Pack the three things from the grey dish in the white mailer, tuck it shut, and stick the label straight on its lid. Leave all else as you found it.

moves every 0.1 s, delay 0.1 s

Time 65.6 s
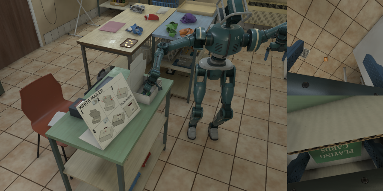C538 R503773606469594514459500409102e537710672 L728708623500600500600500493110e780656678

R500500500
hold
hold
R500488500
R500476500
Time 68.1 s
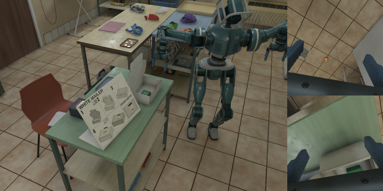C538 R531747665490599486584501446102e542705747 L728708623500600500600500493110e780656678

R509502522502487498500
R506501515501491499500
R503500508501495499500
R501500502
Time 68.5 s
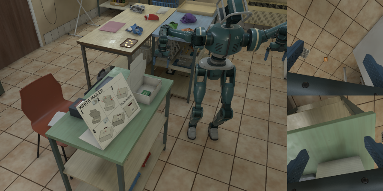C538 R534748672494599487591500459102e547706753 L728708623500600500600500493110e780656678

hold
hold
hold
B499497500
B498492500
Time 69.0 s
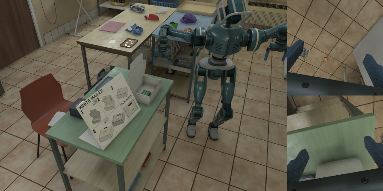C538 R534748672494599487591500459102e547706753 L728708623500600500600500493110e780656678

B496487500
B495482501
B493477501
B492473501
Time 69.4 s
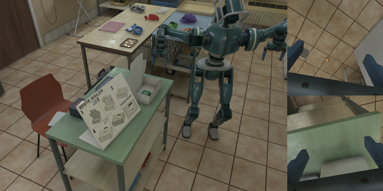C538 R529748674494599487591500459102e542706755 L723708625500600500600500493110e775656680

B491470501
B491467501
B490466501
B490465501
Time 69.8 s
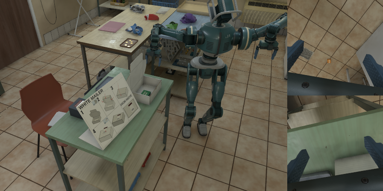C538 R514748679494599487592500460102e525706760 L709708631500600500600500493110e759656686

B489465501
B490465501
B490467501
B491469501
